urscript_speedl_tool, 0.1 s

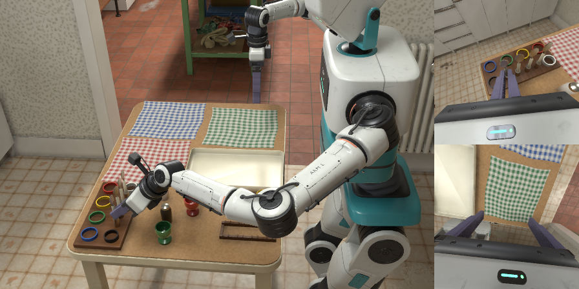R 98 848 1518, 0 100 0, 9 0 100, 128. L -319 944 1033, -65 71 27, 38 0 93, 8. Base. Camera 1017, -3 58 82, 100 5 0

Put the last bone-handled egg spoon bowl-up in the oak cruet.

speedl(in_tool([0.000, 0.000, 0.000, 0.00, 0.00, 0.00]), a=5) # right
rq_move(0) # right
speedl(in_tool([0.000, 0.000, 0.000, 0.00, 0.00, 0.00]), a=5) # left
rq_move(245) # left
set_base([0.000, 0.000, 0.00])
